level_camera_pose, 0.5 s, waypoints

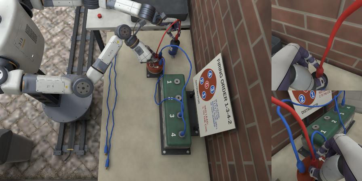R 76 873 529, 59 78 20, 35 -2 -94, 8, tips 16 31 123, 16 64 124, 7 45 62, -10 44 55, -22 42 51. L 197 878 662, 40 78 -48, -76 -1 -65, 11, tips 17 -30 124, 16 -66 125, 6 -45 63, -10 -43 56, -22 -42 51. Base. Camera 1031, -3 93 36, 100 3 0
R519718382559578520535498406008t500500500i500500500m500500500r500500500l500500500 L549720416540578452424499435011t500500500i500500500m500500500r500500500l500500500 B500500500

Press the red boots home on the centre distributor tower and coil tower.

R519715382559578522535500406012t499497501i499502501m500498510r500496508l501497505 L550715416540579453424500435013t499502500i500499500m500502508r500504508l500503508
